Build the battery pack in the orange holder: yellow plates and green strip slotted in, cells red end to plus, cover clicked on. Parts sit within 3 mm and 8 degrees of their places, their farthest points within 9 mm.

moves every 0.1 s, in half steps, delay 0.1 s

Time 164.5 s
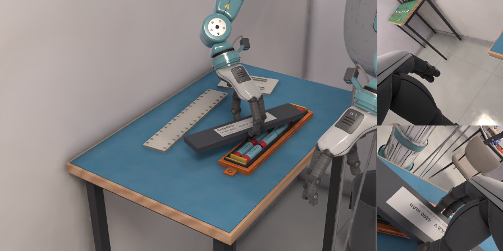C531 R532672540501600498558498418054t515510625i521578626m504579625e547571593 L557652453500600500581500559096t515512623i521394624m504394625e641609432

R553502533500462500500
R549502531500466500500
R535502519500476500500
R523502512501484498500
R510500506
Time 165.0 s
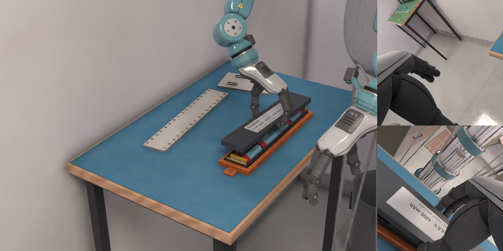C531 R544672547501600498579498439054t515510625i521578626m504579625e547569594 L557652454500600500581500559096t515512623i521394624m504394625e641609432

hold
hold
hold
R496500495
R493500489502500501500
R492500486
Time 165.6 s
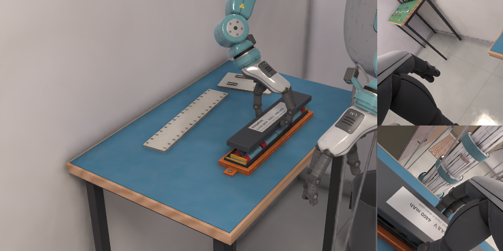C531 R544672547501600499580498440054t515510625i521578626m504579625e547569594 L557652454500600500581500559096t515512623i521394624m504394625e641609432

R492502486
R495504490
R497508493
R498516499
R500522500
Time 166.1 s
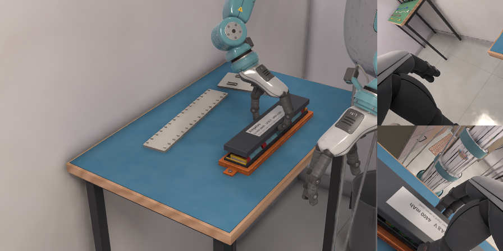C531 R543674544501600499580499440054t515510625i521578626m504579625e546572592 L557652454500600500581500559096t515512623i521394624m504394625e641609432

R500520500
R500516500
hold
hold
hold
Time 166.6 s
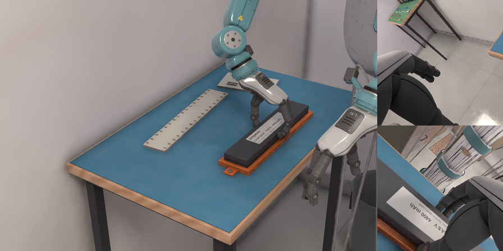C531 R543678544501600499580499440054t515510625i521579626m504579625e548575591 L557652453500600500581500559096t515512623i521394624m504394625e641609432

R500504500t500524496i500484497m501492498
R499508502t502537491i500476494m501487497
R499514502t502540490i499474494m501486497
R499518502t503541489i499473493m500485496
R499522502
R499524502
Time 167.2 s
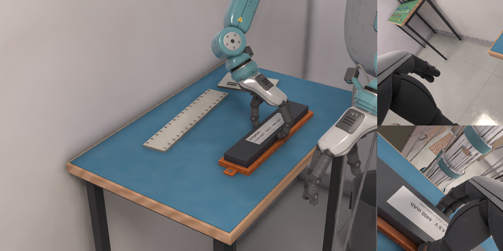C531 R543679544501600499580499440052t515511624i521578625m504578625e548576590 L557652453500600500581500559096t515512623i521394624m504394625e641609432

hold
R498522503 L497500501
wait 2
R499512502t501522497i499486498m500493499
R499504502t500501500i500499500m500499500
R500502500t500499500i500501500m500501500
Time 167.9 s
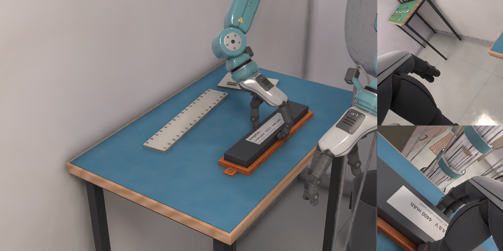C531 R543679544501600499580499440053t515510624i521577625m504578624e548576590 L557652453500600500581500559096t515512623i521394624m504394625e641609432

hold
R500496500
R497486501t500499500i500501500m500501500
R497468501t500495500i500508500m500508500
R498452503t500490500i500515500m500516500
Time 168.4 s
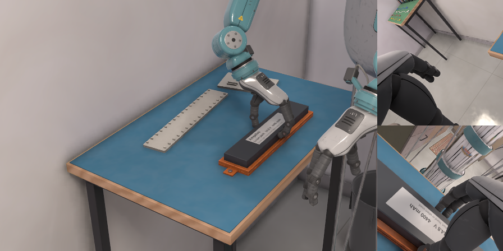C531 R543676544501600499580499440058t515507624i521580625m504580625e547573592 L557652453500600500581500559096t515512623i521394624m504394625e641609432

R502438515t500488500i500518500m500518501
R502432532t500489500i500514500m500514500
R501432552t501494500i500507500m500507500
R501434567m500502500e434378499
R501440567499498497500
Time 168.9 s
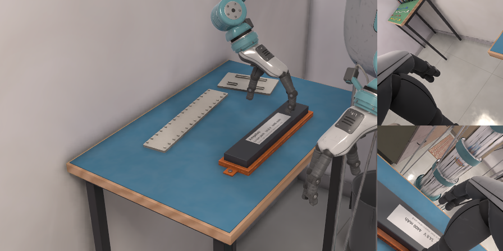C531 R543659552501600499580499440093t515493624i521601625m504601625e536548597 L557652453500600500581500559096t515512623i521394624m504394625e641609432

R500448561e413396446 Le500502500
R497462547500500500500e444432458
R494476532
R501490517
hold
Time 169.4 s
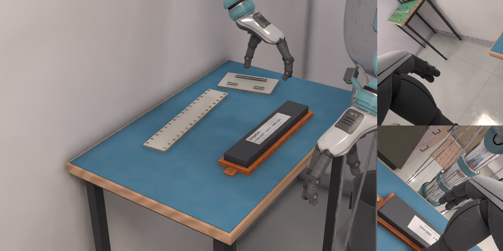C531 R543649565501600499581499441093t516493624i521601625m504600625e523531588 L557652453500600500581500559096t515512623i521394624m504394625e641609432

hold
hold
hold
hold
R501500498
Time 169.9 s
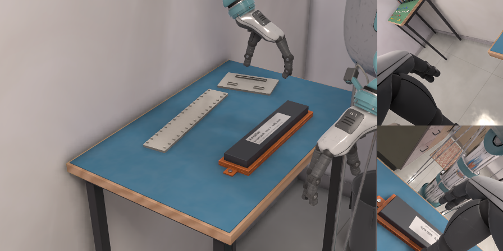C531 R542649565501600499581499441093t516493624i521601625m504600625e523531588 L557652453500600500581500559096t515512623i521394624m504394625e641609432

hold
hold
hold
hold
hold
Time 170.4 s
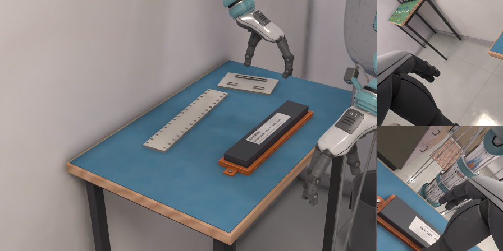C531 R543649565501600499581499441093t516493624i521601625m504600625e523531588 L557652453500600500581500559096t515512623i521394624m504394625e641609432

done
